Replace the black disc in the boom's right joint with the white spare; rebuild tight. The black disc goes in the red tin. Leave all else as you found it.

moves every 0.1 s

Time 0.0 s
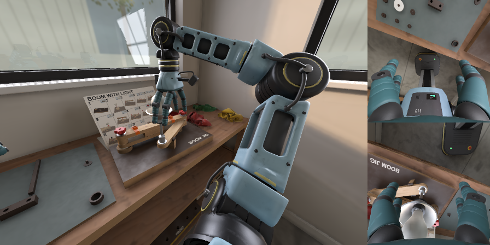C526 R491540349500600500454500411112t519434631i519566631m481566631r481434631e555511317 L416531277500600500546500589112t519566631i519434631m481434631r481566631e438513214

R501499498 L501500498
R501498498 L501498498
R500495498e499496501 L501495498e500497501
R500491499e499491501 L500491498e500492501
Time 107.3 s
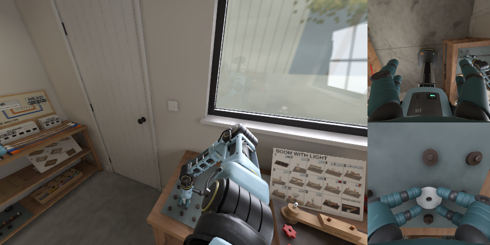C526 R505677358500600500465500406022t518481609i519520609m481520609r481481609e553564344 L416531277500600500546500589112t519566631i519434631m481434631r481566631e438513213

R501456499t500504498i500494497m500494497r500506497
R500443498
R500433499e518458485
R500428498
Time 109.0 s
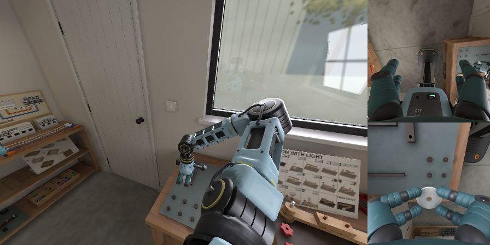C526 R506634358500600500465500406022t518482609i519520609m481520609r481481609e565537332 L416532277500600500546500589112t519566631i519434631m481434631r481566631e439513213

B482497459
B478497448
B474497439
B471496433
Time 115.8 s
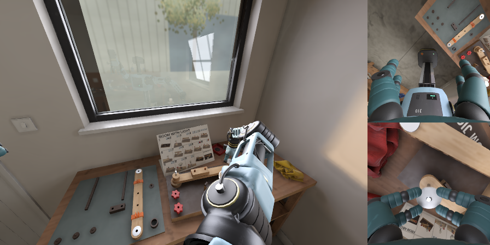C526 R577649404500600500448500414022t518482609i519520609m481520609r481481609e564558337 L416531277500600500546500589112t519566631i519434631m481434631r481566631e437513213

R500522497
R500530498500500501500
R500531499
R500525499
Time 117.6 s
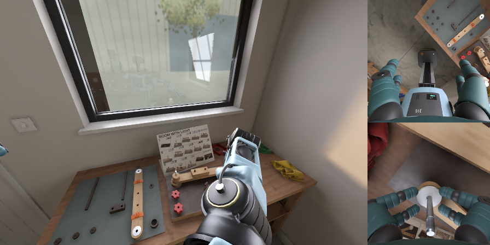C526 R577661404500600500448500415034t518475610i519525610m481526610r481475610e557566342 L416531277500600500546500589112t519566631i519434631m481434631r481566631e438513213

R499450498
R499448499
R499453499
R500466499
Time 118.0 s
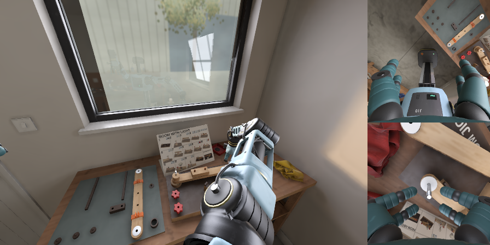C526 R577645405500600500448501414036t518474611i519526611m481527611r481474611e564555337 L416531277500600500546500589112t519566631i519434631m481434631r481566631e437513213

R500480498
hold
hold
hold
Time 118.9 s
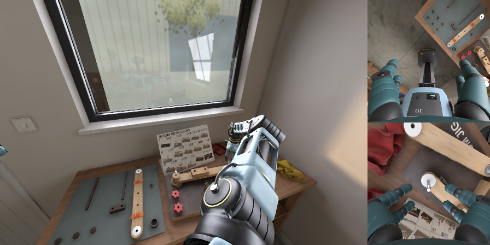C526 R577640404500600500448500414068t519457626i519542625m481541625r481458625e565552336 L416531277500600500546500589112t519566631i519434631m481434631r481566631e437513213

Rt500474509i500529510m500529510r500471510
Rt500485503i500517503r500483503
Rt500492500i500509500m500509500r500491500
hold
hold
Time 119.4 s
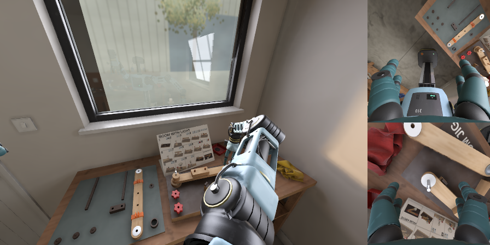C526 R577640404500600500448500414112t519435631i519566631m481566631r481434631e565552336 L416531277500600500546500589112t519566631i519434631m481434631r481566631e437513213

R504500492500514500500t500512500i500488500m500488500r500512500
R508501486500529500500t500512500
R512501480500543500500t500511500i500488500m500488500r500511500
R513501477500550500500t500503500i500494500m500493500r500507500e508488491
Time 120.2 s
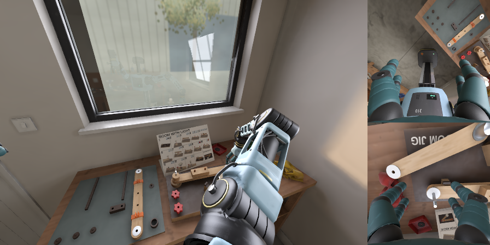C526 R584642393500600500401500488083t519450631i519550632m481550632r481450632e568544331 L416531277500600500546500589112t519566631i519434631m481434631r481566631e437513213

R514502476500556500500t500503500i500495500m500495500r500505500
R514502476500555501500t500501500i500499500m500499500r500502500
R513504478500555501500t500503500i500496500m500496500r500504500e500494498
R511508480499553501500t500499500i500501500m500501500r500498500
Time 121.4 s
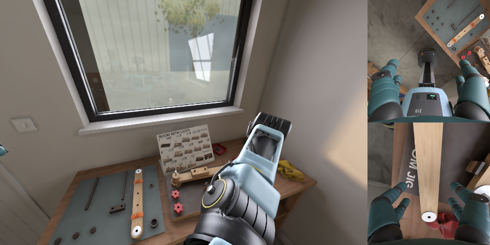C526 R592659380499600500444500583081t519451631i519548631m481549631r481451631e567547333 L415531277500600500546500589112t519566631i519434631m481434631r481566631e437513213

hold
hold
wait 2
R501499499
R501499499
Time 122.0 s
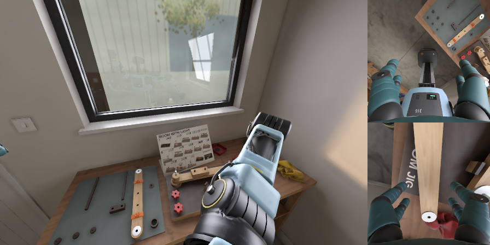C526 R592659380500600500444500583082t519451631i519549631m481549631r481451631e567547333 L416531277500600500546500589112t519566631i519434631m481434631r481566631e437513213

hold
hold
R498504497t500505500i500494500m500495500r500505500
R496509496
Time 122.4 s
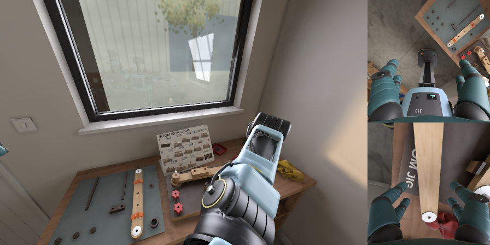C526 R592659380500600500444500583077t519453631i519546631m481547631r481453631e567548333 L416531277500600500546500589112t519566631i519434631m481434631r481566631e437513213

R494513494m500495500r500505500
R493514494t500505500i500494500m500495500r500505500
R496513495t500505500i500494500m500495500r500505500
R498512497t500505500i500494500m500495500r500505500
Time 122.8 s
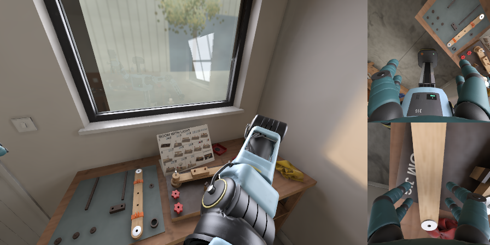C526 R590664379499600500444500583064t519459631i519540631m481541631r481459631e566550334 L416531277500600500546500589112t519566631i519434631m481434631r481566631e437513213

R499511499t500505500i500495500m500495500r500505500
R500510499500500499500t500505500i500495500m500495500r500505500
Rt500505500i500495500m500495500r500505500
Rt500505500i500495500m500495500r500505500
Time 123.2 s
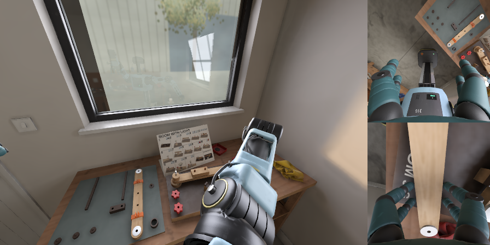C526 R589667379500600500444500583053t519465631i519534631m481536631r481464631e565553336 L416531277500600500546500589112t519566631i519434631m481434631r481566631e437513213

Rt500505500i500495500m500495500r500505500
R500500498t500505500i500495500m500495500r500505500
Rt500505500i500499500m500495500r500505500
Rt500500499m500495500r500505500
Rt500506499i500491499m500492499r500508499
Rt500519495i500471492m500472492r500527492
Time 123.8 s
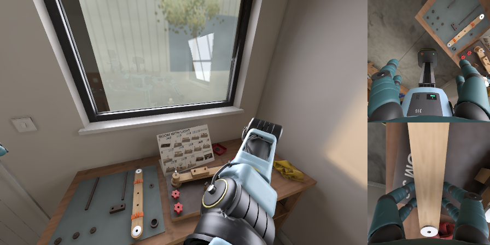C526 R590668379500600500444500583046t519470631i519532631m481532631r481469631e565553336 L416531277500600500546500589112t519566631i519434631m481434631r481566631e437513213

Rt500530489i500456480m500457480r500542480
Rt500533486i500452475m500452475r500547475
hold
R500498499
R500496499
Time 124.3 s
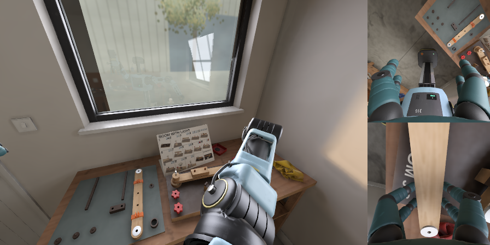C526 R589668379500600500444500583043t519471630i519530631m481530631r481471631e565553336 L416531277500600500546500589112t519566631i519434631m481434631r481566631e437513213

R500492499
R500485498
R501478498
R500472498
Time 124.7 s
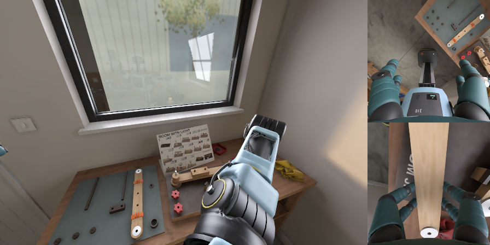C526 R590663378501600501444500583043t519472630i519531631m481530631r481471631e566550334 L415531277500600500546500589112t519566631i519434631m481434631r481566631e437513213

R500467498e506479490
R500463498
R500462498
R499463498
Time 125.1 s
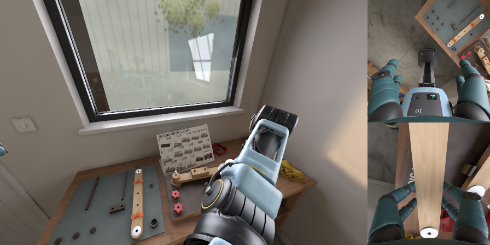C526 R589652378502600501444500583043t519471630i519531631m481530631r481471631e567541331 L415531277500600500546500589112t519566631i519434631m481434631r481566631e437513213

R496464498
R492466498499499502500
R487469497499498502500
R480475496499495502500
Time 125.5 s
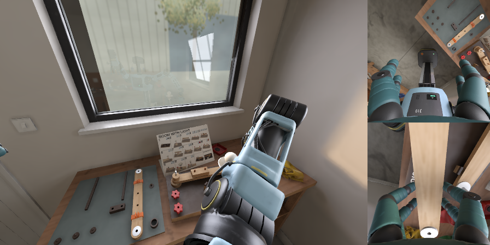C526 R586641378501600501443500582043t519472630i519531631m481530631r481471631e566533327 L415531277500600500546500589112t519566631i519434631m481434631r481566631e437513213

R474481495499493501500
R469487495499492501500
R466492496499491501500
R465496495499491502500e494494500
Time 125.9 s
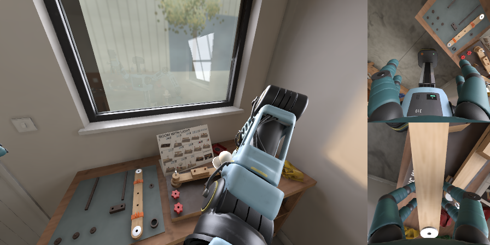C526 R576638377502600501435501576043t519472630i519531631m481530631r481471631e562526326 L416531277500600500546500589112t519566631i519434631m481434631r481566631e437513213

R466497495499491502500e495495500
R471498495499493502500
R477497496499494502500
R486498497
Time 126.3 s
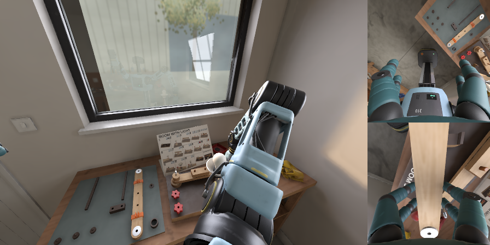C526 R567638376501600500429500570043t519472630i519531631m481530631r481471631e560524326 L416531277500600500546500589112t519566631i519434631m481434631r481566631e438513213

R493498498
hold
hold
hold
R496498501
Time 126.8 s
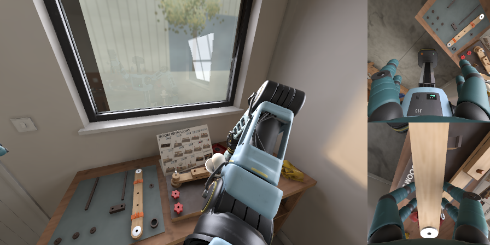C526 R566638376500600500428500570043t519472630i519531631m481530631r481471631e560524326 L416531277500600500546500589112t519566631i519434631m481434631r481566631e437513213

R491499506499500502500
R485500512498500502500t500531488i500452474r500545476
R481501516
R481502515498500502500
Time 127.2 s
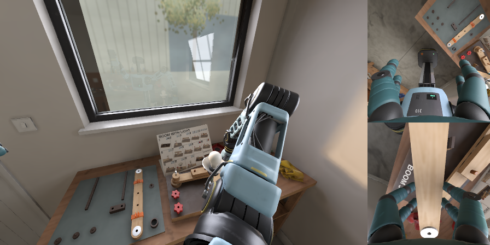C526 R561638380500600499428500570043t519471630i519530631m481530631r481471631e558526329 L416531277500600500546500589112t519566631i519434631m481434631r481566631e437513213

R485501513
R490503507
R495506502
R499508499
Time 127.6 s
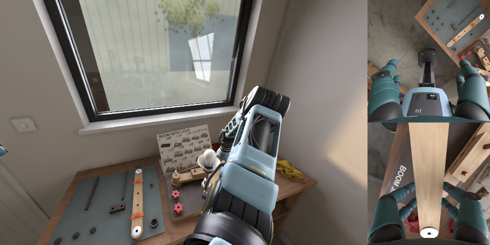C526 R558640383499600499428500570043t519471630i519530631m481530631r481471631e557528332 L416531277500600500546500589112t519566631i519434631m481434631r481566631e438513213

R500508499
R500505498
R500502498
hold
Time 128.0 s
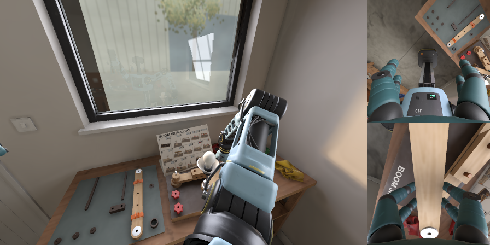C526 R557643384499600499428500570043t519471630i519530631m481530631r481471631e557530333 L416531277500600500546500589112t519566631i519434631m481434631r481566631e438513213

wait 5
R499497497
hold
hold
hold
R500497498
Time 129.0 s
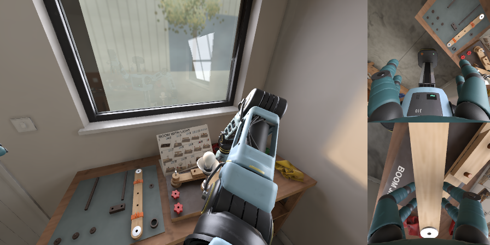C526 R557643384499600499428500570043t519471630i519530631m481530631r481471631e557530333 L416531277500600500546500589112t519566631i519434631m481434631r481566631e437513213

hold
R500500498
R500506498
R500512498
R500515498
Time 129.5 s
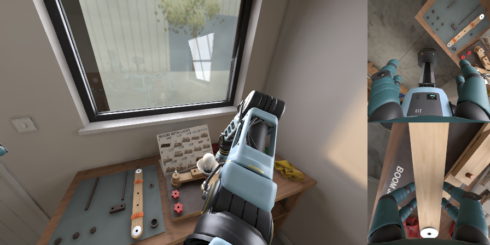C526 R557646384499600499428500570043t519471630i519530631m481530631r481471631e557532334 L416531277500600500546500589112t519566631i519434631m481434631r481566631e437513213

R500516497
R500515497
R500515497
R500515498
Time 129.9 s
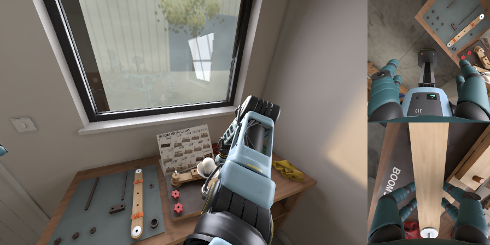C526 R557652384499600499428500570043t519471630i519530631m481530631r481471631e556536336 L416531277500600500546500589112t519566631i519434631m481434631r481566631e437513213

R500513498
R500510498
R500506498
hold
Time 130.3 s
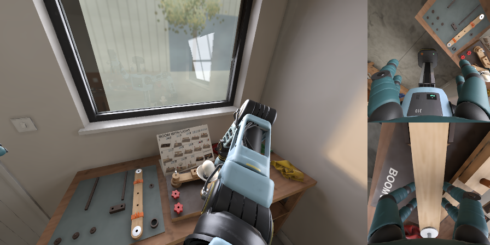C526 R557656384499600499428500570043t519471630i519530631m481530631r481471631e556539338 L416531277500600500546500589112t519566631i519434631m481434631r481566631e437513213

hold
hold
R499499498500500500500t500524493i500461483m500462484r500536485
Rt500508498i500486497m500486497r500513497
Rt500499500i500501500m500501500r500499500
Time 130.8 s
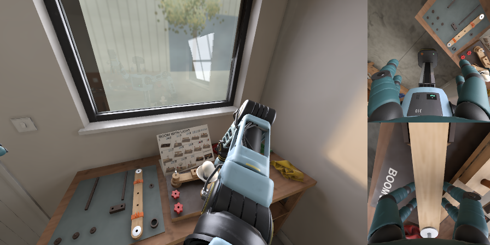C526 R557657384500600500428500570044t519471631i519531631m481531631r481471631e556539338 L416531277500600500546500589112t519566631i519434631m481434631r481566631e437513213

R500496498t500497500i500503500m500503500r500497500
R501485499t500496500i500505500m500505500r500496500
R502471501t500483500i500517500m500517500r500483500e504484490
R505457507500499500500t500482500i500517500m500517500r500481500e504478487
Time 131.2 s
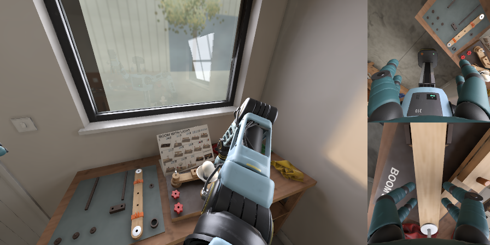C526 R557652384499600499428500570057t519464631i519537631m481537631r481465631e557537337 L416531277500600500546500589112t519566631i519434631m481434631r481566631e438513213

R506451513501495499500t500487500i500512500m500512500r500486500e504478486
R500459518501479499500t500496500r500494500
R492473519501462500500i500501500m500501500r500499500
R483485519500450500500
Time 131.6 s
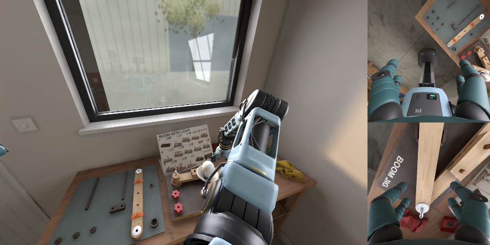C526 R557639390500600500416500554081t519451631i519549631m481549631r481451631e558531333 L416531277500600500546500589112t519566631i519434631m481434631r481566631e438513214

R478491518500446500500
R473493515500444500500
R469494511500444500500
R463495506500444500500
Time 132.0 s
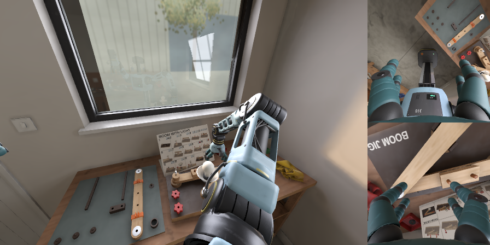C526 R549636395500600500400500492081t519452631i519549631m481549631r481451631e559535334 L416531277500600500546500589112t519566631i519434631m481434631r481566631e438513213

R457496501501444500500e500510505
R451497494500444501500e500510505
R447498490500444501500e499510505
R444499486500444501500
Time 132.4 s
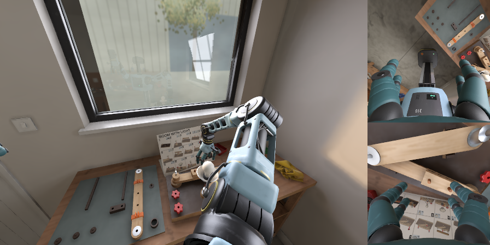C526 R533636395500600500426500433081t519452631i519549631m481549631r481451631e558538336 L416531277500600500546500589112t519566631i519434631m481434631r481566631e438513213

R443499485500444501500
R443499484500444501500
R444499484500444501500
R444500484501444501500
